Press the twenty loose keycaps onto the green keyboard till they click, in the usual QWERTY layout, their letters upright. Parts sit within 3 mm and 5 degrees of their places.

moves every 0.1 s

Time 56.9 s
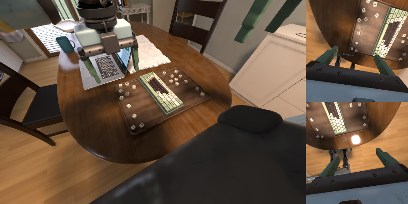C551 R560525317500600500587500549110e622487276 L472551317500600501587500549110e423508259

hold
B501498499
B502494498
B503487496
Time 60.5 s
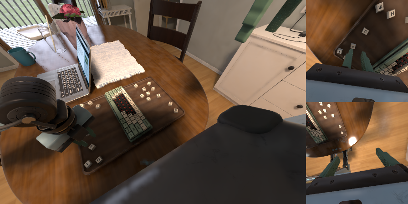C551 R560524317500600500587500549110e622487276 L443593278500600501545499589025e384523233

L491512489500495500500
hold
hold
hold
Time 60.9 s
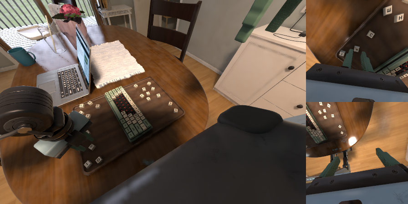C551 R560524317500600500587500549110e622487276 L441595277500600501543499590025e382525230

L501511499500501501500
L501521498e502509506
L501522499e501508504
L500515500
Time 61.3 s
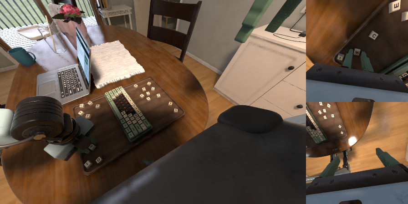C551 R560524317500600500587500549110e622487276 L441602276499600500544500590025e383528232

L500508500
hold
hold
L500500500500500500487
hold
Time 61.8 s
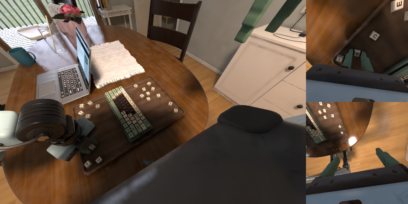C551 R560524317500600500587500549110e622487276 L441604276499600501544500590025e383529232

hold
hold
hold
L500500500500500500493
L500500500500500500504
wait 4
L500488500
L501477502500501500500
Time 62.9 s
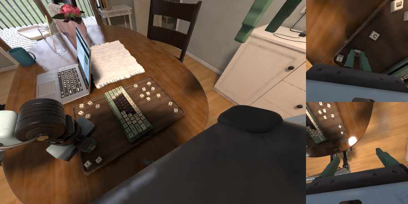C551 R560524317500600500587500549110e622487276 L442602276499600501544500590017e383528231

L505473512500504500500
L510477525499507500500
L516486542500511500500e525491531
L521495554500515500500e533499540
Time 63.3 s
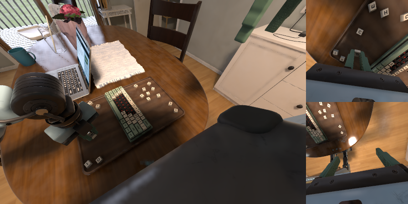C551 R560524317500600500587500549110e622487276 L445593287499600500552500585017e388523238

L523499559500517500500e537507542
L523501558501517500500e539509539
L523502559501517500500e543509536
L523503557501516500500
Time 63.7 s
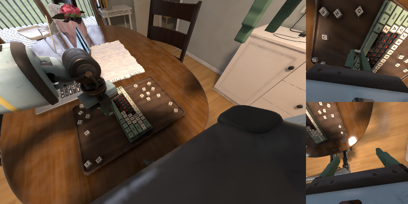C551 R560524317500600500587500549110e622487276 L455593312499600500572501570017e405527255

L519504547501513500500
L513505534501510500500
L506504519
L501502506501502500500
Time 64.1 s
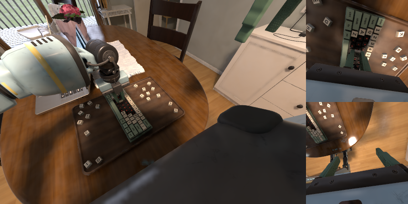C551 R560524317500600500587500549110e622487276 L461594327499600500581501558017e419531264

hold
hold
L500503500
L499505500
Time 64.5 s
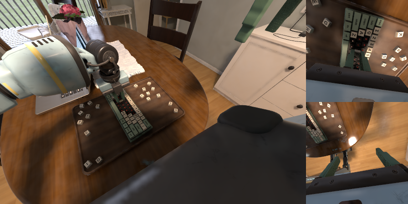C551 R560524317500600500587500549110e622487276 L461595327499600501582500558017e419531264

L499506500
L499505500500499500510
L500503500500499500505
L500501500500500500500
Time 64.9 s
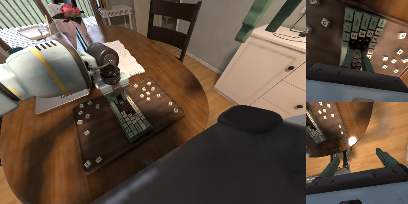C551 R560524317500600500587500549110e622487276 L460597327499600501581500558026e419532264

hold
hold
L500498500
L500496500
hold
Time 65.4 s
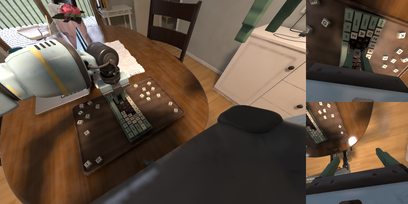C551 R560524317500600500587500549110e622487276 L460596327499600501581500558022e418532264

hold
hold
L500500500500500500485
hold
hold
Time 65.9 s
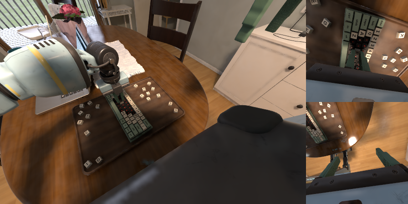C551 R560524317500600500587500549110e622487276 L460596327499600501581500558006e418531264

hold
L500502500
L501505500
L501509500
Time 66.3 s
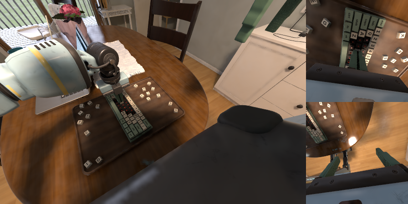C551 R560524317500600500587500549110e622487276 L460597327499600501581500558003e419532264

L500510500
L500512500
hold
hold
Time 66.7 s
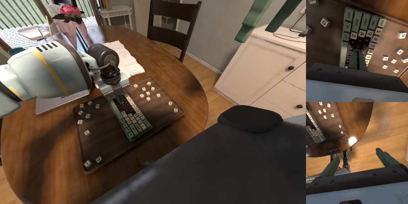C551 R560524317500600500587500549110e622487276 L460597327499600501581500558003e418532264

L500501500499500500522
L498492499499499500500
L489489494500491499500
L476490488500481499500
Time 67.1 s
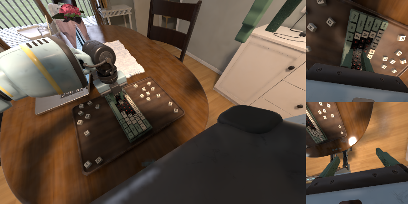C552 R560524317500600499587500549110e622487276 L459595326499600500578500562025e416531262

L460495482500469500500
L448499477500460500500e458491472
L443503474500456500500e456491466
L446506474500457500500
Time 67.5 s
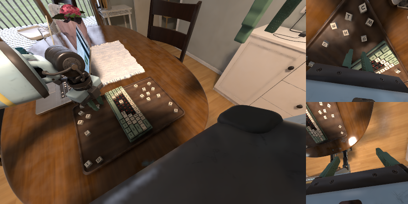C551 R559525317500600500587500549110e622487276 L436595315500600501528499596025e400528252

L456510478500465500500
L468512485500475500500
L483508492499486500500
hold
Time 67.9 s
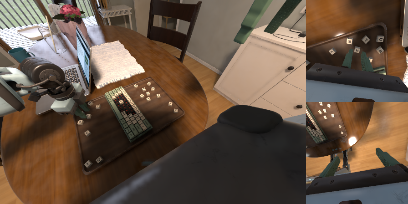C551 R560525317500600500587500549110e622487276 L424599310500600500496500600025e390529243

L500500500
hold
L500501500
L500507501500499500500
L500513501500498500500
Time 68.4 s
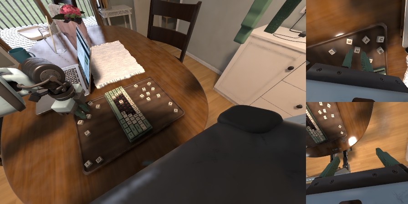C551 R559525317500600500587500549110e622487276 L424599310500600500496500600025e391530243

L500514501
L500511500
L500506500
hold
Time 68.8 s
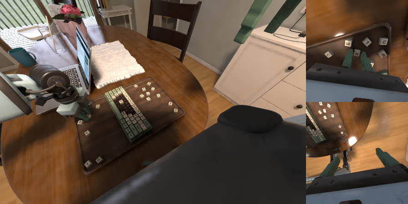C551 R559525317500600500587500549110e622487276 L424604310500600500494500600025e391532243

hold
L500500500500500500487
hold
hold
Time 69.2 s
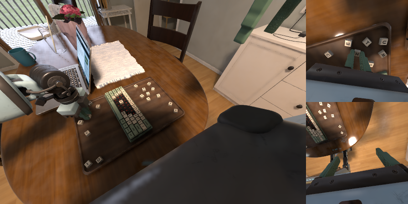C551 R559525317500600500587500549110e622487276 L424604310500600500494500600017e391532243

hold
hold
L500500500500500500493
L500500500500500500504
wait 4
L500488500
L502477500500499500500
L513473503500495501500
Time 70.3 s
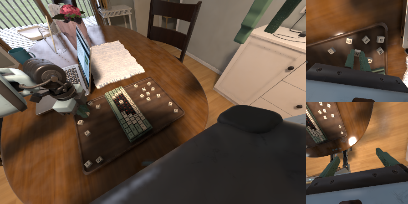C551 R559525317500600500587500549110e622487276 L425598310500600500493500600017e391530243

L528477506500489500500
Re500501500 L546486510500483500500e525487522
L559496513500478500500
L565501514500475500500
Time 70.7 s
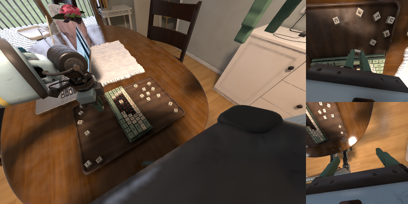C551 R560525317500600500587500549110e622487276 L446593315500600500466500594017e401525251

L563503514500476500500
L552505511500480500500
L537505508501485500500
L519503504501492500500
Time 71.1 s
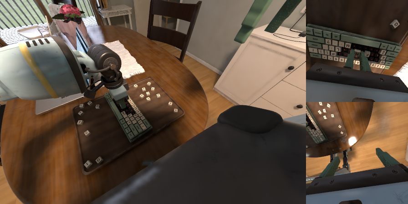C551 R560525317500600500587500549110e622487276 L465595319499600500444500583017e416526262

hold
L500500500
hold
hold
L500503500
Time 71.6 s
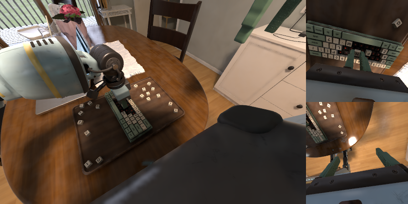C551 R560525317500600500587500549110e622487276 L466595319499600501442499581017e417526262

L500505500
L500506500
L500505500500500500510
L500503499500500500505
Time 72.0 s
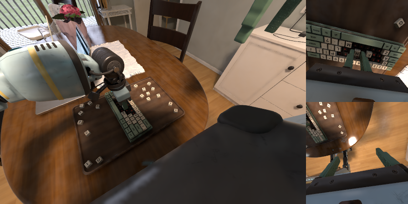C551 R560525317500600500587500549110e622487276 L466597319499600500442499581026e417527262

hold
L499500500
hold
L500498501
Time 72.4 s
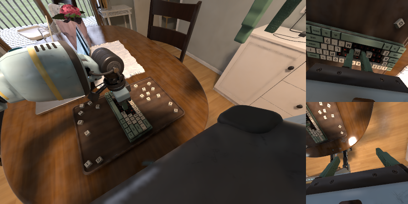C551 R560525317500600500587500549110e622487276 L466597319499600500442499581022e417527262

L500496500
hold
L500499500
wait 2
L500500500500500500485
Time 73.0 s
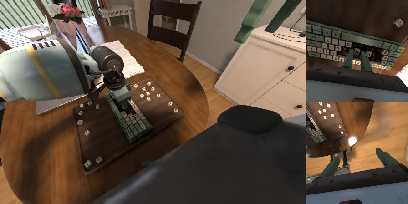C551 R560525317500600500587500549110e622487276 L466596319499600500442499581022e417527262

hold
hold
hold
hold
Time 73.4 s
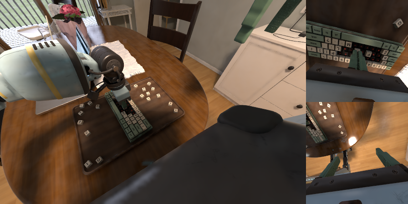C551 R560525317500600500587500549110e622487276 L466596319499600500442499581003e417527262

L500503500
L500507500
L500511500
L500513500
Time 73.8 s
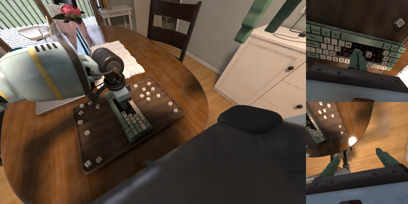C551 R560525317500600500587500549110e622487276 L466597320499600501442499581003e417528263

L500514500
hold
hold
L500502500499500500522
L497492500499501500500e498492498
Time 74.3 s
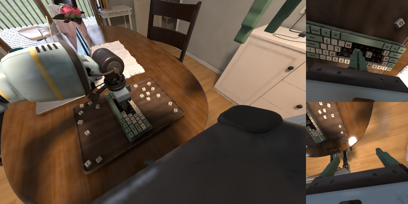C551 R560525317500600500587500549110e622487276 L466597320499600501442499581003e417528263

L482489502500507499500
L464490505500515499500
L443497508500524500500
L431501509500530500500
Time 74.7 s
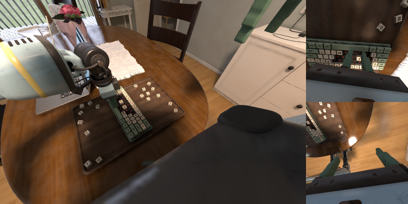C551 R560525317500600500587500549110e622487276 L452594321500600500460500592025e410527259

L436503508500527500500
L453504506500521500500
L475502504500512500500
hold
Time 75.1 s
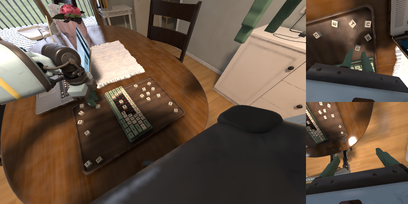C551 R560525317500600500587500549110e622487276 L431595324500600500490500599025e402530254

L500500500
hold
L500502500
L500511500
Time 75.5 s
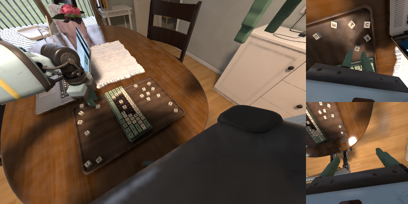C551 R560525317500600500587500549110e622487276 L431596324500600500490500600025e402530254

L500521500
L500521500
L500516501
L500508500
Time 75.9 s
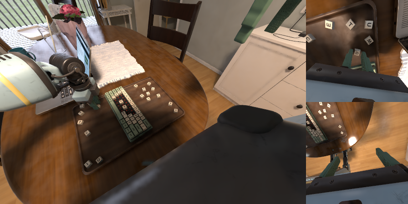C551 R560525317500600500587500549110e622487276 L431603324500600500490500600025e402534254

hold
hold
L500500500500501500487
hold
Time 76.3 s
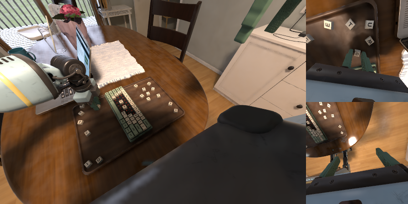C551 R560525317500600500587500549110e622487276 L431604324500600500491500600020e402535254

hold
hold
hold
L500500500500500500493
L500500500500500500504
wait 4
L500484500e500486498
L502469500500501500500e500480497
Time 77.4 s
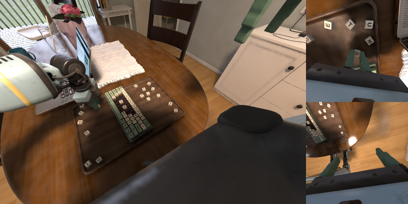C551 R560525317500600500587500549110e622487276 L431602323500600500491500600017e402533254

L511469500501509500500
L522483499500520500500
L535494499500532500500
L545498500500542500500
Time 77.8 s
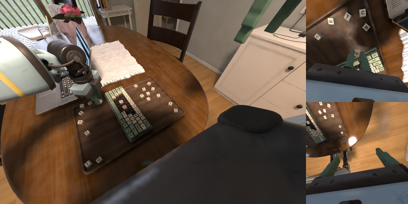C551 R560525317500600500587500549110e622487276 L437593324500600501511500599017e405529256

L550501499500546500500
L549502498500545500500
L540504498500537500500
L529505499500527500500
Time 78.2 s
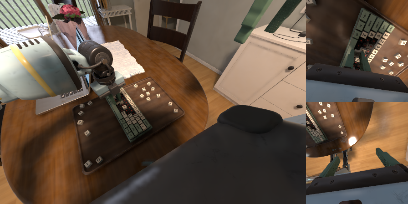C551 R560525317500600500587500549110e622487276 L459594323500600501573500568017e414531261

L515504500500515500500e510499505
hold
L500499500
hold
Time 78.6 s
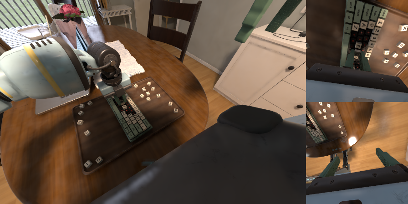C551 R560524317500600500587500549110e622487276 L463594323500600501582500558017e417530263

L500500500
L500503500
L500506500
L500506500
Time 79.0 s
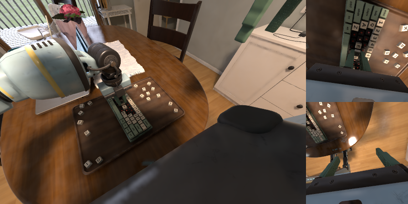C551 R560524317500600500587500549110e622487276 L463596323500600501581500558017e417530263

L500505501500500500510
L500503500500500500505
hold
hold
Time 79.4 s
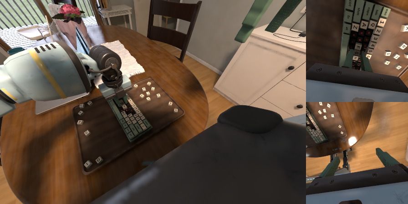C551 R560524317500600500587500549110e622487276 L463597323500600501581500558022e417531263

hold
L500498500
L500496500
L500496500
hold
